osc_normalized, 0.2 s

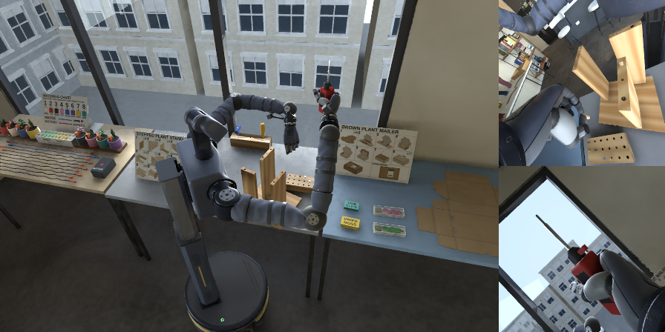R 547 -48 1533, -15 99 7, 95 13 28, 0, tips 24 33 125, 21 47 113, 6 33 95, -8 32 95, -26 44 104. L 488 115 1110, 0 0 -100, 38 92 0, 0, tips 18 -36 107, 19 -54 108, 6 -45 64, -10 -43 57, -22 -41 52. Base. Camera -78 -1076 2225, 21 71 -67, 93 -35 -8

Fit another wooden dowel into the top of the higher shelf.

[0.000, 0.000, 0.000, 0.000, 0.000, 0.000, 1.00, 0.000, 0.000, 0.000, 0.000, 0.000, 0.000, 0.000, 0.000, 0.000, 0.000, 0.000, 0.000, 0.000, 0.000, 0.000, -0.187, 0.089, 0.175, -0.003, -0.013, -0.169, 1.00, 0.000, 0.000, 0.000, 0.000, 0.000, 0.000, 0.000, 0.000, 0.000, 0.000, 0.000, 0.000, 0.000, 0.000, 0.000, 0.000, 0.000, 0.000]
